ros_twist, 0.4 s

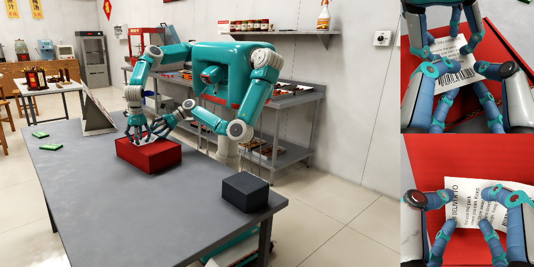R 522 -4 97, 0 1 -100, -85 52 1, 47, tips 0 -30 123, 31 0 123, 0 31 123, -30 0 123. L 444 -25 111, 87 -19 -45, 19 -73 66, 31, tips 0 20 123, 20 0 124, 0 -24 123, -20 0 123. Base. Camera 913 1084 547, -52 -78 -35, -83 56 -1

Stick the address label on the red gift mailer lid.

right_twist: {linear: {x: 0.000, y: 0.000, z: -0.003}, angular: {x: 0.00, y: 0.00, z: 0.00}}
right_gripper: {position: 0.051}
right_thumb: {thumb_x: 0.000, thumb_y: -0.003, thumb_z: 0.000}
right_index: {index_x: 0.000, index_y: 0.000, index_z: 0.000}
right_middle: {middle_x: 0.000, middle_y: 0.004, middle_z: 0.000}
right_ring: {ring_x: 0.000, ring_y: 0.000, ring_z: 0.000}
left_twist: {linear: {x: -0.014, y: -0.017, z: 0.000}, angular: {x: 0.00, y: 0.00, z: 0.00}}
left_gripper: {position: 0.017}
left_thumb: {thumb_x: 0.000, thumb_y: 0.000, thumb_z: 0.000}
left_index: {index_x: 0.000, index_y: 0.000, index_z: 0.000}
left_middle: {middle_x: 0.000, middle_y: 0.011, middle_z: 0.000}
left_ring: {ring_x: 0.000, ring_y: 0.000, ring_z: 0.000}
cmd_vel: {linear: {x: 0.000, y: 0.000}, angular: {z: 0.000}}
